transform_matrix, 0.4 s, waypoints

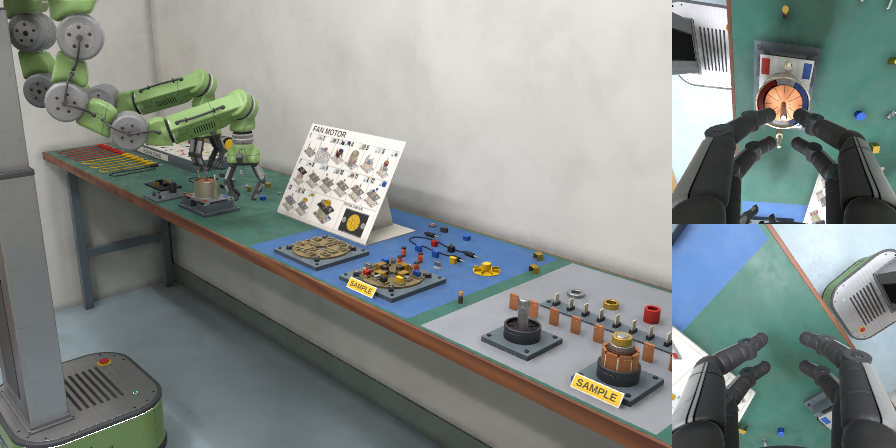R 444 -359 108, -1 0 -100, -78 62 1, 34, tips 19 -25 147, 18 25 147, -18 25 147, -18 -25 147. L 472 -99 145, 1 -1 -100, 100 9 1, 18, tips 19 17 146, 18 -17 147, -18 -17 146, -18 17 146. Base. Camera -586 -2053 641, 60 74 -30, 78 -63 -2
right matrix: -0.623 -0.783 -0.008 0.444 -0.783 0.623 0.001 -0.359 0.004 0.006 -1.000 0.108; gripper: 0.034; thumb: 0.019 -0.025 0.147; index: 0.018 0.025 0.147; middle: -0.018 0.025 0.147; ring: -0.018 -0.025 0.147
left matrix: -0.091 0.996 0.009 0.472 0.996 0.091 -0.007 -0.099 -0.008 0.008 -1.000 0.145; gripper: 0.018; thumb: 0.019 0.017 0.146; index: 0.018 -0.017 0.147; middle: -0.018 -0.017 0.146; ring: -0.018 0.017 0.146
base: 0.000 0.000 0.000

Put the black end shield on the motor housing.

right matrix: -0.623 -0.783 -0.008 0.444 -0.783 0.623 0.000 -0.359 0.005 0.006 -1.000 0.108
left matrix: -0.311 0.950 0.011 0.475 0.950 0.311 -0.005 -0.024 -0.008 0.009 -1.000 0.167; gripper: 0.020; index: 0.018 -0.018 0.147; middle: -0.018 -0.018 0.146; ring: -0.018 0.018 0.146
